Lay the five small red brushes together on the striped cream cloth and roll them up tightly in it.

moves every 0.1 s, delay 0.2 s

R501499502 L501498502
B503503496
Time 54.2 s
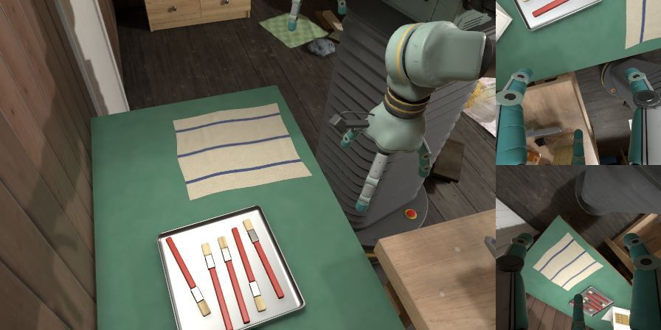C550 R535616467500600500551500414142t500418647i571541647m429541647e501577525 L558634359500600500449500586142t500582647i571459647m429459647e628578364

B509512486
B518523472
L499502496 B527533460
B534540451
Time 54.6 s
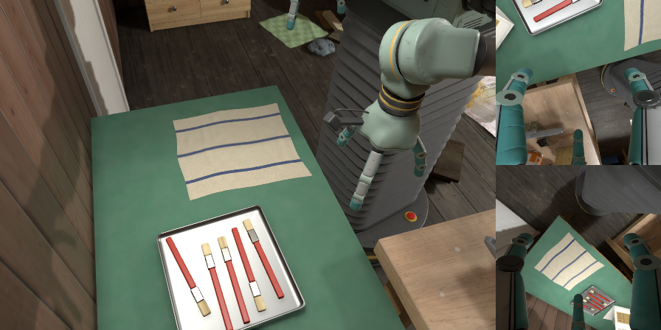C550 R533616466500600499546500411142t500418647i571541647m429541647e501577524 L549633356500600499454500589142t500582647i571459647m429459647e622578358

R499500495 B538545446
B540546444
B538544446
B533538452
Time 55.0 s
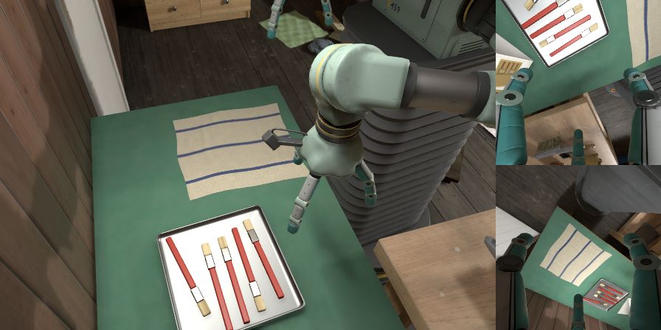C550 R522616454500600501532500405142t500418647i571541647m429541647e501577519 L520635343500600501468500595142t500582647i571459647m429459647e594578336

B525531462
B517521474
R504498504 B508509488
hold
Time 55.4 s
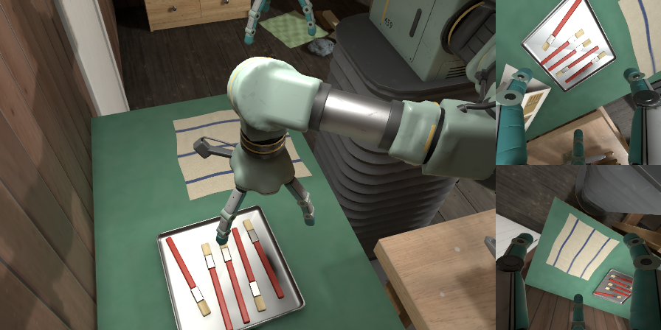C550 R515616450500600500522500403142t500418647i571541647m429541647e501577517 L503635340500600500478500597142t500582647i571459647m429459647e572578323

hold
hold
hold
hold
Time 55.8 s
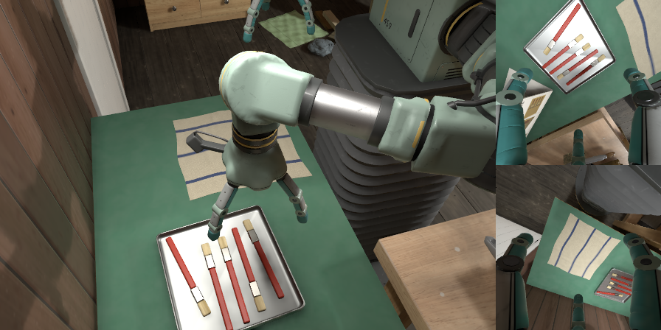C550 R516616451500600500522500402142t500418647i571541647m429541647e501577517 L503633341500600500478500598142t500582647i571459647m429459647e572578323

hold
hold
hold
hold
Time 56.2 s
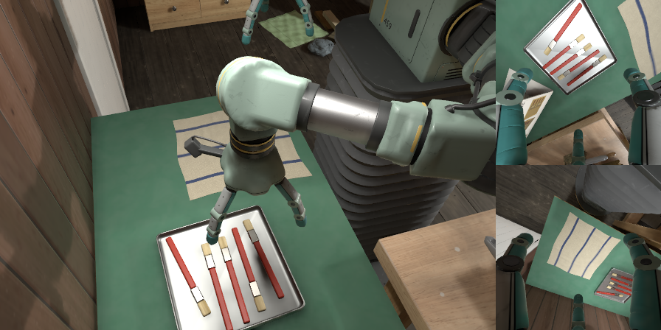C550 R515616450500600500522500402142t500418647i571541647m429541647e501577516 L502634340500600500478500597142t500582647i571459647m429459647e571578323

hold
hold
hold
hold
